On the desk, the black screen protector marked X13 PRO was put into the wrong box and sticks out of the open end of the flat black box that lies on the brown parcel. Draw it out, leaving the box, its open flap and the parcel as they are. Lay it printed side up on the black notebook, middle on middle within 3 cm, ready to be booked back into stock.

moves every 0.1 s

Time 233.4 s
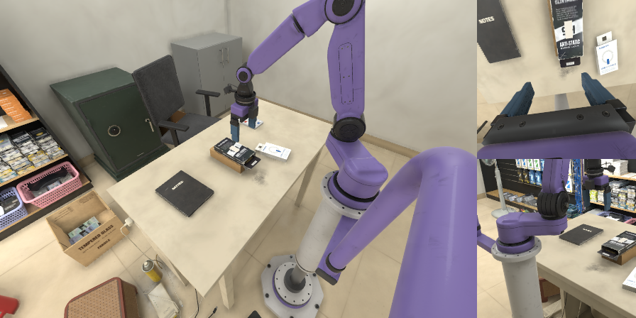C543 R505605402499600505561497579094e554506380

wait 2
R500500501500501500500
R500501502500502500500
R499502502500504500500
R499503503500505500500
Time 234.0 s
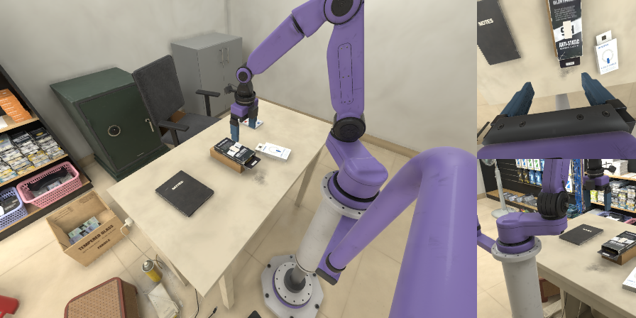C543 R505606402500600505563497578094e554507380

R498503504500506501500
R498503505501508501500
R499504506501510500500e493499501
R498505507500511500500e491499502
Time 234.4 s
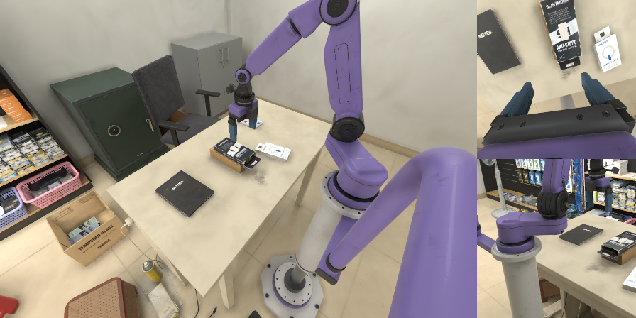C543 R504608405500600505572497569094e552507381

R498506507500512501500e492501503
R498506508501513501500e492501503
R498506509501514501500e491501503
R498507509501515501500e490501503
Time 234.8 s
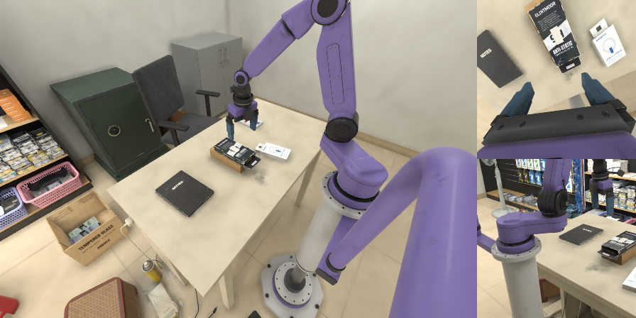C543 R504610408499600506585497553094e548507382

R498508509501516501500e490502503
R498509509501517501500e490502504
R499509510501519502500e489502503
R499509510501520502500e489501503
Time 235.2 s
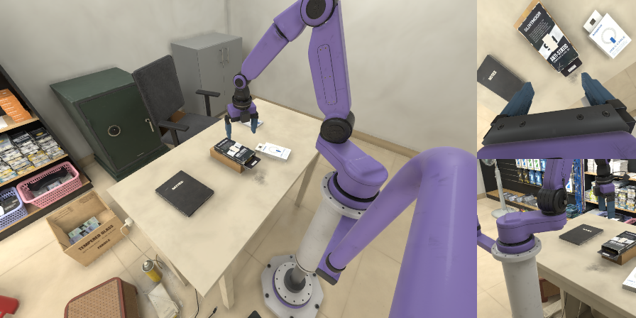C543 R503614412499600508596499529094e543508384

R500509510501520502500e489502503
R500509509502520502500e489502503
R500509508502521502500e489502503
R501510508501522503500e489503503
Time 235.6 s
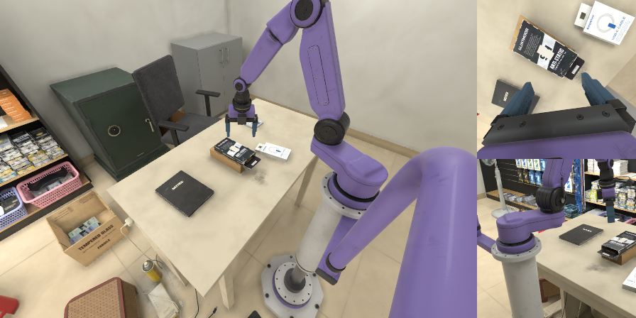C543 R503618416499599510600502498094e538509386

R502510507501523503500e489503503
R502510506501523503500e490503502
R503510505501524503500e490503502
R504510504501524503500e491503502
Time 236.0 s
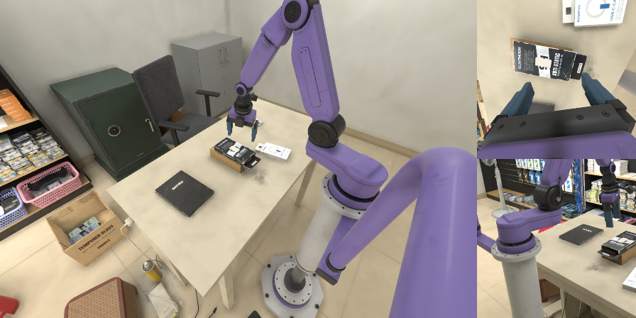C543 R504623419498599512593507463094e534511387

R504510504501523504500e491503502
R505510505501522505500e492504502
R505510506502522505500
R505510506503521505500
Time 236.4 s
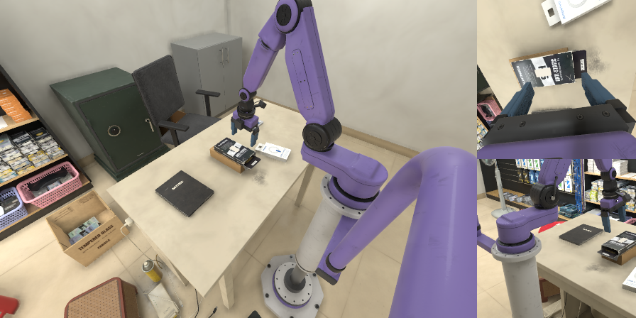C543 R506627421496599514576512437094e531512388

R506510505502520506500
R506510504502519507500
R506509504502519507500
R506509501501519507500
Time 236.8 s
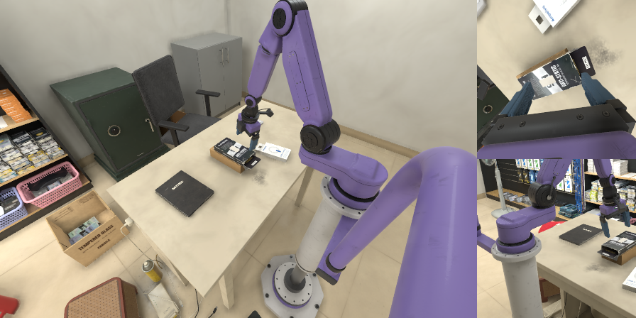C543 R508631423491598520552521418094e530514390

R507508500500519508500
R507507499500519508500
R507507497500518508500
R506507495499518508500
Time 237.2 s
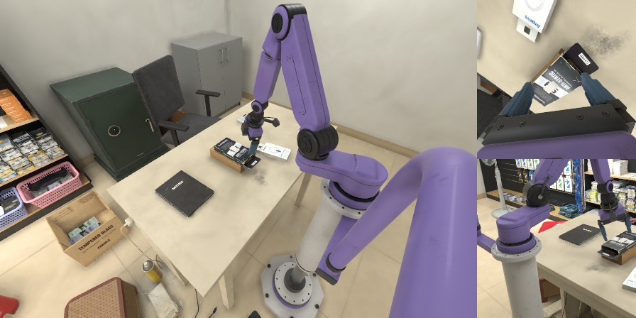C543 R511635423485596524520526406094e530516390

R506506495499517509500e504505500
R506506494499516509500e505505498
R506505493498516508500e505505498
R506505493498515508500e506505499
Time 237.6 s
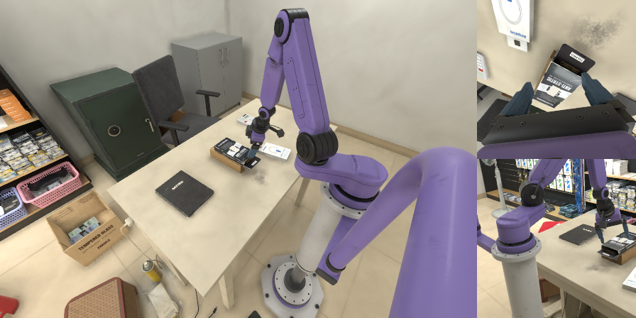C543 R514638420479594526492525404094e532519390

R506504493498515509500e507505499
R505503492498514509500e507504499
R504503491497513508500e507504499
R504503492497512508500e507504499
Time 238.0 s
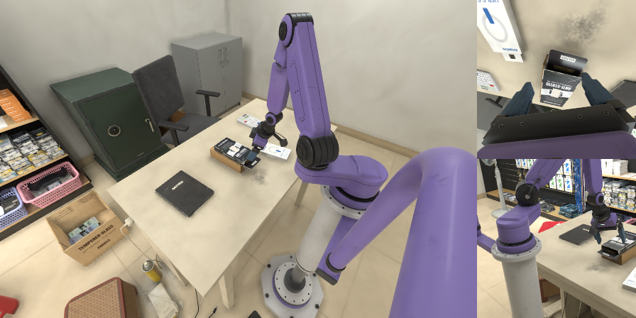C543 R516639417472592528469519407094e535520389

R504502493497512508500e507504498
R504502492497511507500e507504498
R504502492498510506500e506503498
R503501493498509506500e506503498
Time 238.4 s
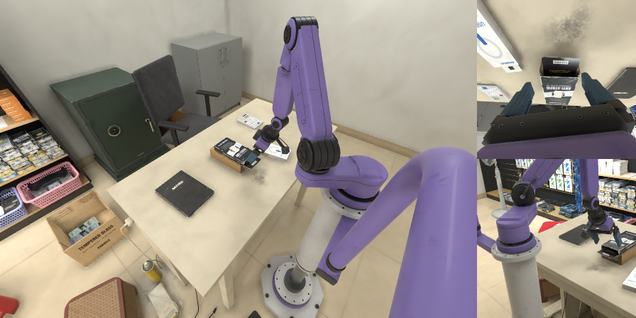C543 R518640413467590530451511413094e538522388

R502501494498508506500e506503498
R502501495498507505500e506502499
R502500495498506504500e505502499
R502500495498505504500e505501499
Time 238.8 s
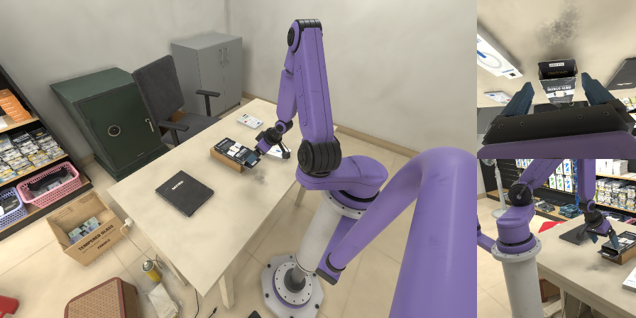C543 R519640411464588531442505418094e540523388

R502500496498504504500e504502499
R501500498499504503500
R501500499
R500500499500501501500
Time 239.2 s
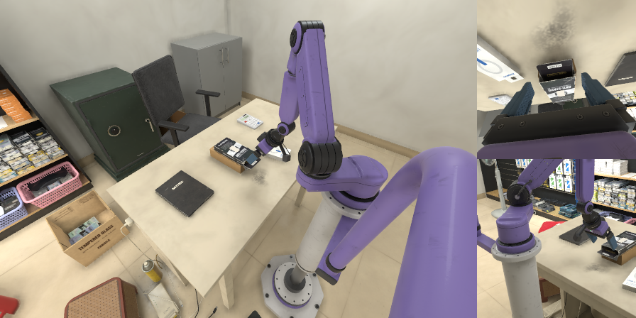C543 R519640410461587532437500422094e542524387

hold
hold
R500504501
R498510502e497509501
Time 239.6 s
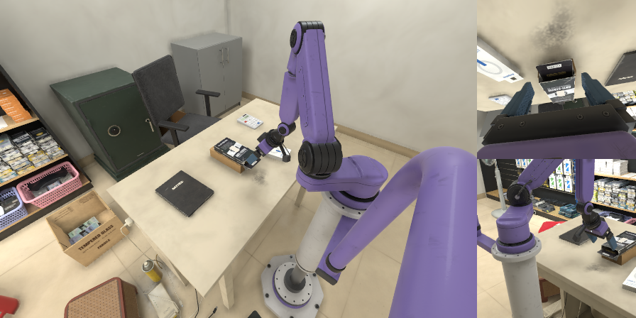C543 R519641410461586532437500423094e542524388

R496517503499500499500e495516503
R494521504e493520508
R495520505
R496517503
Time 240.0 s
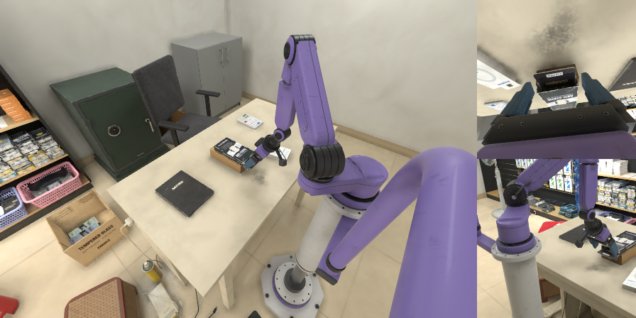C543 R517649411462587531437500423094e539532391

R497513502
R499510501
R499505501
hold
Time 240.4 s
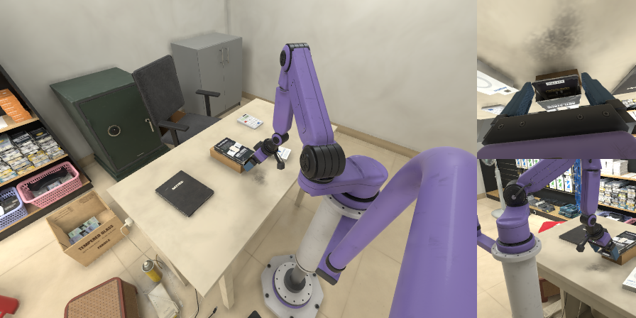C543 R516654412462587531437500423094e538537394

R500500500
R501500500500501500485
hold
hold
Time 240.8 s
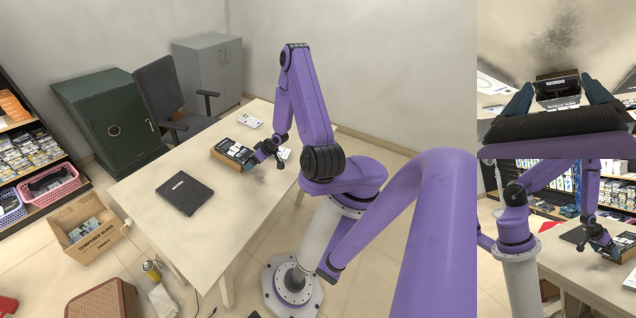C543 R516654412462587532436500423094e538537393

hold
hold
hold
hold
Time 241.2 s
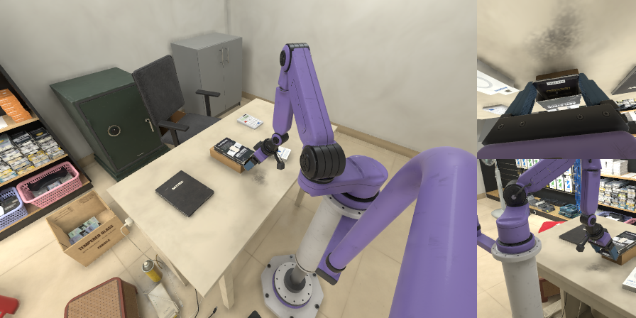C543 R516654412462587532436500423083e538537393

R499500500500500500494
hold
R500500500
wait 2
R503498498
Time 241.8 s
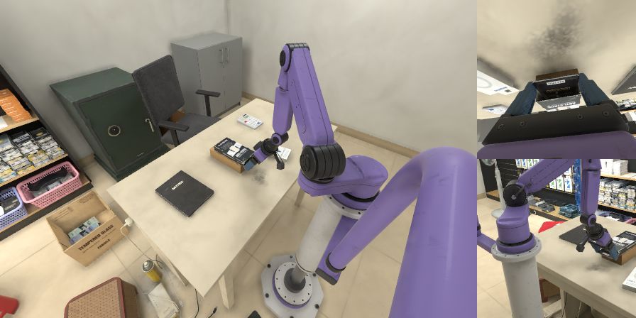C543 R516654412462587532436500423083e538537393

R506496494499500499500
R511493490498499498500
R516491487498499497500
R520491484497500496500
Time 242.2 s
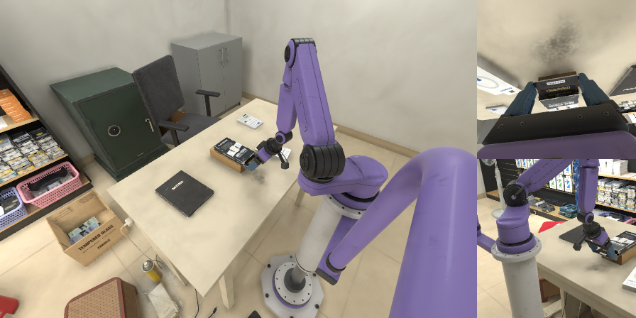C543 R521651408464589530437500423084e541533392

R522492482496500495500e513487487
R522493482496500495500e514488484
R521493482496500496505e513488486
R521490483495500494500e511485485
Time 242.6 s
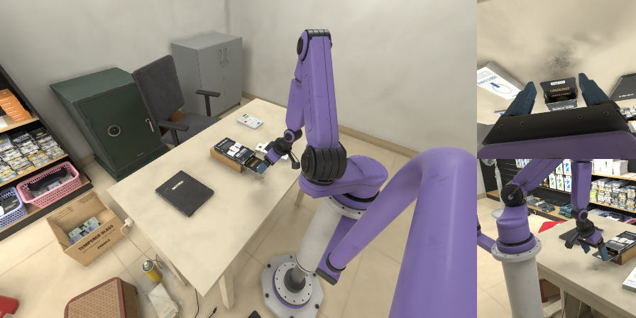C543 R530647400470592524437500423084e548527386

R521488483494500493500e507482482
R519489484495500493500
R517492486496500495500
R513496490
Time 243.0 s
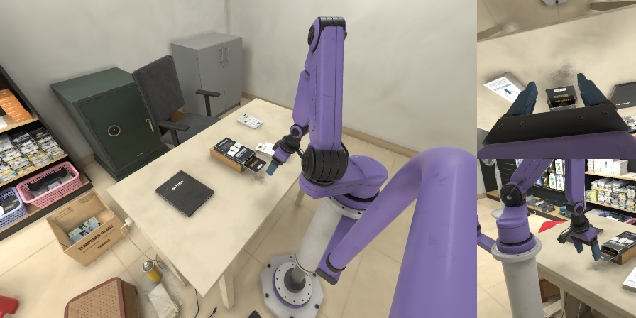C543 R539643393479596517437500423079e551520380

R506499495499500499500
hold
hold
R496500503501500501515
